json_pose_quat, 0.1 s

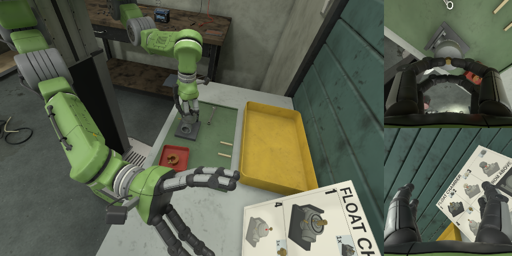R 671 -357 293, 99 -1 11, 9 -59 -80, 126, tips 18 -74 147, 18 74 147, -18 74 147, -18 -74 147. L 432 21 119, 0 1 -100, 78 -62 0, 8, tips 18 12 130, 18 -12 130, -18 -7 130, -18 5 130. Base. Camera 657 -460 591, -26 64 -72, 90 43 7
{"right": {"position": [0.671, -0.357, 0.293], "rotation": [0.335, -0.593, 0.303, -0.666], "gripper": 0.126, "thumb": [0.018, -0.074, 0.147], "index": [0.018, 0.074, 0.147], "middle": [-0.018, 0.074, 0.147], "ring": [-0.018, -0.074, 0.147]}, "left": {"position": [0.432, 0.021, 0.119], "rotation": [0.001, -0.900, -0.436, -0.003], "gripper": 0.008, "thumb": [0.018, 0.012, 0.130], "index": [0.018, -0.012, 0.130], "middle": [-0.018, -0.007, 0.130], "ring": [-0.018, 0.005, 0.130]}, "base": [0.000, 0.000, 0.000]}

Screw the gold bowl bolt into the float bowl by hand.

{"left": {"position": [0.427, 0.028, 0.118], "rotation": [0.001, -0.981, -0.193, -0.003], "gripper": 0.000, "thumb": [0.018, 0.010, 0.129], "index": [0.018, -0.007, 0.128], "middle": [-0.018, -0.003, 0.128], "ring": [-0.018, 0.001, 0.127]}}
